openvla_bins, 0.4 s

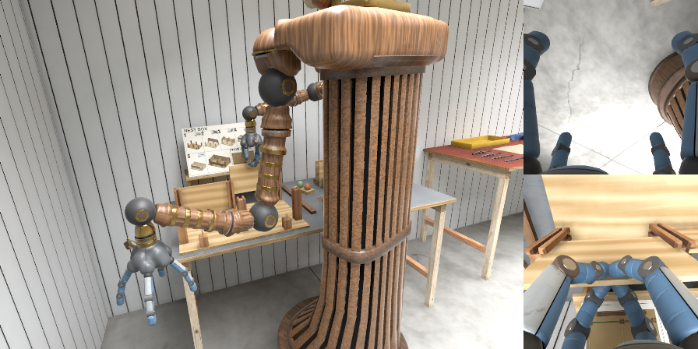R -51 -60 1643, 5 95 30, -86 -11 49, 8, tips 0 -14 176, 12 -3 175, -2 14 177, -13 3 176. L -329 375 913, 7 95 29, -20 -28 94, 195, tips 0 110 179, 110 0 179, 0 -110 179, -110 0 179. Base. Camera 683, -7 -95 -30

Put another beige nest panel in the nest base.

128 136 131 128 128 128 0 128 128 128 128 128 128 128 128 127 128 128 128 128 128 128 128 128 128 255 128 128 128 128 128 128 128 128 128 128 128 128 128 128 128
